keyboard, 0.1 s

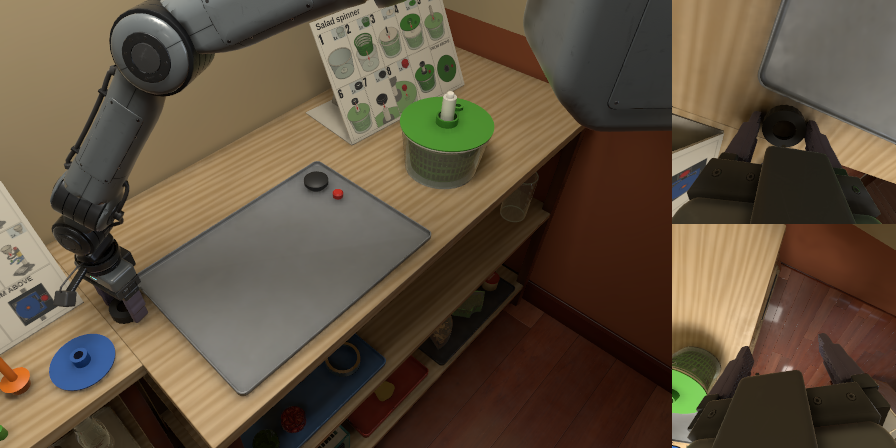R 617 591 1044, 0 100 0, 98 0 -22, 94. L -407 797 577, 0 100 0, 85 0 -52, 64. Base. Camera 1693, -2 72 70, 100 2 0

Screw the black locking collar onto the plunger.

L> x16
